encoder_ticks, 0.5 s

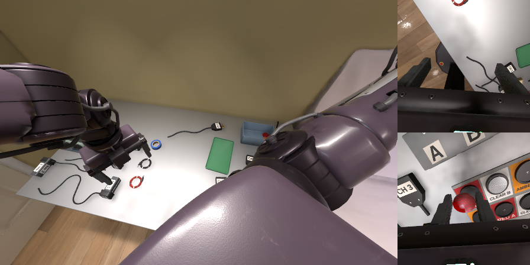R joints 28 122 -106 111 -17 11 154, 55 -553 855, -2 7 -100, -97 -26 0, 39. L joints 154 -3 -130 112 -26 45 -152, 374 -38 1121, 0 0 -100, 0 -100 0, 110. Torso joints 788. Base. Camera 108 -57 1494, 45 -44 -78, -69 -72 0
2370,3431,846,3312,1860,2171,3804,39,3795,2015,571,3325,1748,2560,323,110,788,0,0,2048

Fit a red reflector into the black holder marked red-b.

2367,3424,800,3327,1904,2145,3777,27,3795,2015,571,3325,1748,2559,324,110,788,0,0,2048
